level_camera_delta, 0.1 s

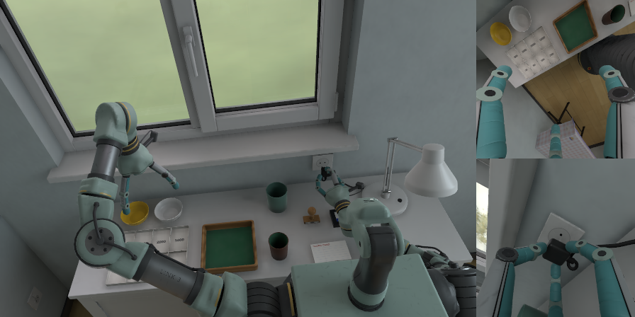R 233 1053 987, -19 -8 98, -4 100 7, 36, tips 0 -24 146, 23 13 146, -24 14 146. L -334 708 662, 0 100 0, 100 0 4, 142, tips 0 82 147, 71 -41 147, -71 -41 147. Camera 1158, -8 68 73, 99 11 0

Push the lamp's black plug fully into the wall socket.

R499499504500499500485t500519491i472486483m526486487 L500500500500500500500
